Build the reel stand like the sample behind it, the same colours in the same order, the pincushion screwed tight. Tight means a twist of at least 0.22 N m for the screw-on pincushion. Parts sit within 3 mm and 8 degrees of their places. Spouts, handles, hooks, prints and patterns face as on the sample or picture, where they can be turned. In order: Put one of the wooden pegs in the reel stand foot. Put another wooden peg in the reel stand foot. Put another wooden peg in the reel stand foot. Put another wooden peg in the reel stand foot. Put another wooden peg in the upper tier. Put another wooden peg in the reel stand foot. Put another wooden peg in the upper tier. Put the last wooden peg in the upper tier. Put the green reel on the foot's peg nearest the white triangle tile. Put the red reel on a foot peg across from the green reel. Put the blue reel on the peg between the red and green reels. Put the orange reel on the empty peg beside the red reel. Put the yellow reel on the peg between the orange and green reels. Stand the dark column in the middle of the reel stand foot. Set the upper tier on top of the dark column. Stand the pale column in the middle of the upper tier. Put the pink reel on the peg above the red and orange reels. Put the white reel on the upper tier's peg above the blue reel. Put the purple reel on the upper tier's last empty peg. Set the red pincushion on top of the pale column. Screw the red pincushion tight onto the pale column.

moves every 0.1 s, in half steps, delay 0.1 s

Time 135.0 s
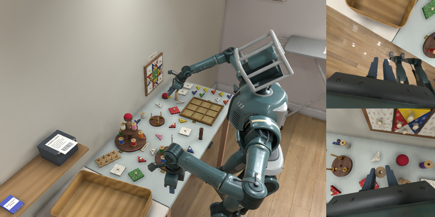C538 R503785654446584502501499600028e602711660 L504749432499600499523501597015e569705397

R491496386499462502500e469494493
R494498388497462501500
R498498386498460499500
R502498386500460500500
R507496387500462500500
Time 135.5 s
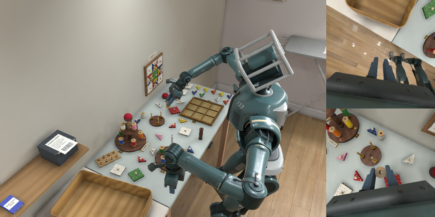C538 R501784627449584484469499595028e595710659 L504749432499600499523501597015e569705397

R508496388500462500500e455496486
R510496386498460499500e451492484
R510496386498460499500e448492482
R510496389500462500500e444496477 Le500504500
R512496390499462502500e439496469
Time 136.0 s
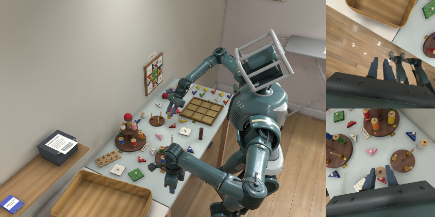C538 R503783596458584467438500578028e583709655 L504749432500600499523501597015e569705397

R511498387500460500500
R512496390500462500500
R513496388498462499500
R511496391498462499500
R510496393500462500500
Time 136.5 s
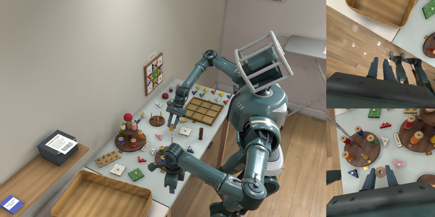C538 R506782566472584454414500551028e566709645 L504749432499600499523501597015e569706397

R510498400499464502500e438504440
R508502427499474502500
R505508458500486500500
R503508483500494500500
R500502496
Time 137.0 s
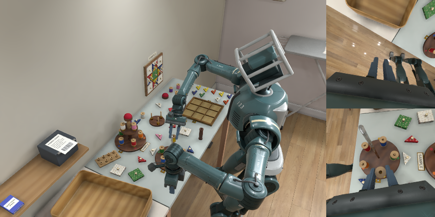C538 R508783545485584448404500527028e553710633 L504749432499600499523501597015e569705397

hold
hold
R499508502
R499516502
R500526500
R500532500
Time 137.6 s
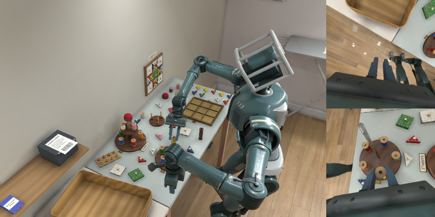C538 R508785544486584448403500526028e552712632 L504749432499600499523501597015e569705397

R502544501
R502548501
R500536500
R500518500
R500506500
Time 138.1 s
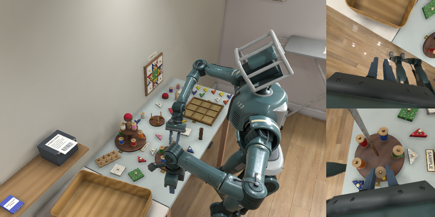C538 R508795544486584448403500526028e551718631 L504749432499600499523501597015e569705397

hold
hold
R500500500500500500513
hold
hold
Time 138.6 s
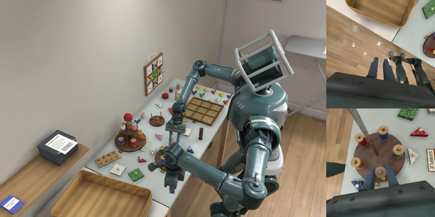C538 R508796544486584448403500526034e551718631 L504749432499600499523501597015e569705397

hold
R500492500
R500478500
R509460505500498500500
R524440515500494500500
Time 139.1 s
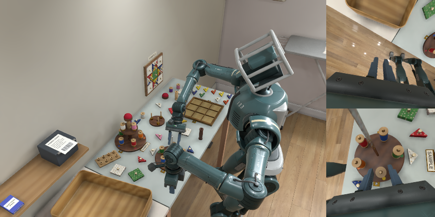C538 R508794544486584448403500526041e552717631 L504749432499600499523501597015e569705397

R546440528500490500500
R571460544500484500500e553474554 Le500500500
R588480552498480499495e566486560
R591490554500478500500e570494555
R593492555501478498500
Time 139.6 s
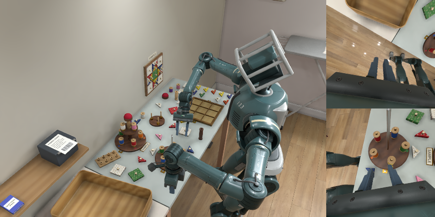C538 R522782553491584446401499516039e563710643 L504749432499600499523501597015e569705397

R593490555501478498500
R593494555501478498500
R589498553500478500500
R568508542498482499500
R536522522
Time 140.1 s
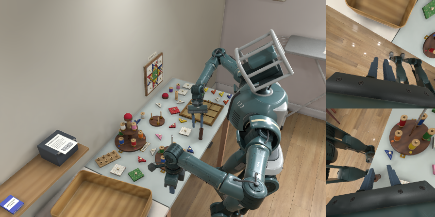C538 R547780567502584446400499496036e586711656 L504749432500600499523501597015e569705397

R512524507501496498500
hold
hold
hold
R498514499
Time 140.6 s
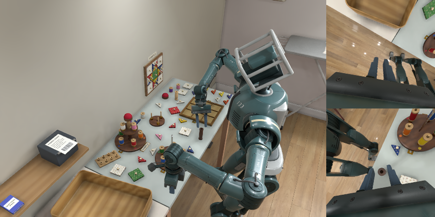C538 R552783570505584446400500491036e590712657 L504749432499600499523501597015e569705397

R498528499501502498500
R500534500
R500532500
R500522500
R500512500
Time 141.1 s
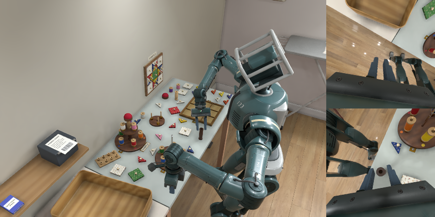C538 R551790570505584446400501492036e588714657 L504749432499600499523501597015e569705397

hold
hold
R500498500500500500464
hold
hold
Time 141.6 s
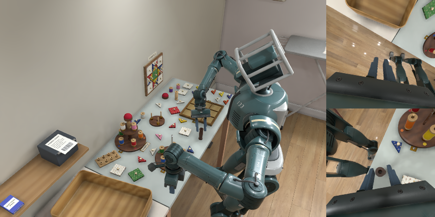C538 R551791570505584446400501492032e587715656 L504749432499600499523501597015e569705397

hold
hold
hold
R500486500
R498468499
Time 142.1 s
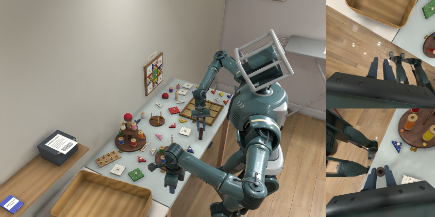C538 R551791570505584446400501492023e587715656 L504749432499600499523501597015e569705397

R489442491500504500500e499474502
R478424479500510500500
R459422460500518500500
R443430448500524500500
R434436440500528500500
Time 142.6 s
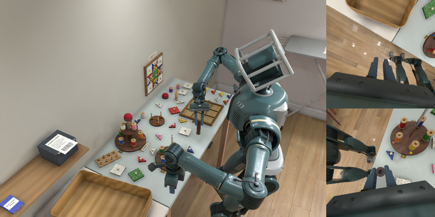C538 R543772563498584446400501504023e581707654 L504749432499600499523501597015e569705397

R430438438500530500500e430460461
R432440439499530502500e434454454
R430438438499530502500
R432438439500530500500
R431438441500530500500
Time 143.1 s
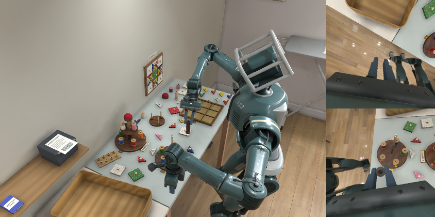C538 R526757548485584448404500528023e567698645 L504749432499600499523501597015e569706397

R431438441499530502500
R432440439499530502500
R434444440500530500500e461452431
R438452445500528500500e467458432
R460482466499518502500e478480456
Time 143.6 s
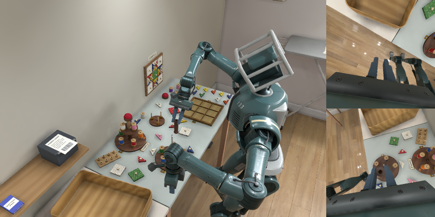C538 R508742532472584454415500553023e554686627 L504749432499600499523501597015e569706397

R481510486e488498481
R494516499
R500506500500500500500
hold
hold
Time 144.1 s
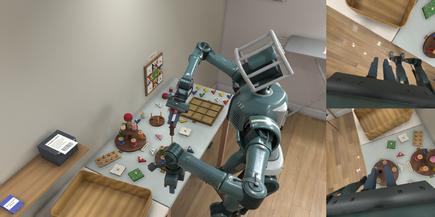C538 R504742529468584456418500558023e550684621 L504749432499600499523501597015e569705397

R500508500
R500516500
R502530501
R501540503
R500556500
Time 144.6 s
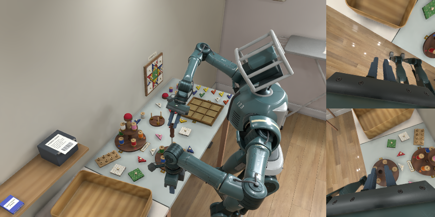C538 R504746529469584456418500558023e550685621 L504749432499600499523501597015e569705397

R500566500
R500572500
R500572500
R500572500e486532492
R500572500e488532493
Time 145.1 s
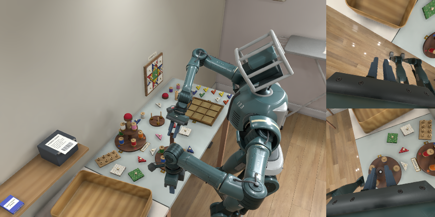C538 R504766529469584456418500558023e546695619 L504749432499600499523501597015e569705397

R500574500e488538493
R500572500e488544493
R500566500e489542491
R502556501e493534493
R500538500
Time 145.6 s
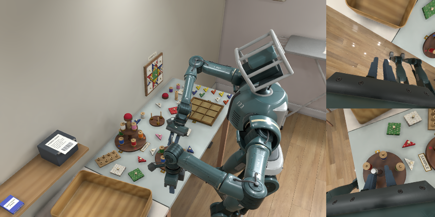C538 R505783529469584456418500557023e543704617 L504749432499600499523501597015e569705397

R500518500
R500506500
hold
hold
R499502502500500500513
hold
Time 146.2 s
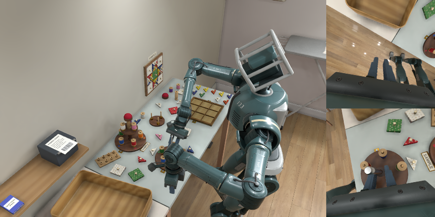C538 R505787529469584456418499557023e542707617 L504749432499600499523501597015e569705397

hold
hold
R500490500
R500476500
R507466519501504498500
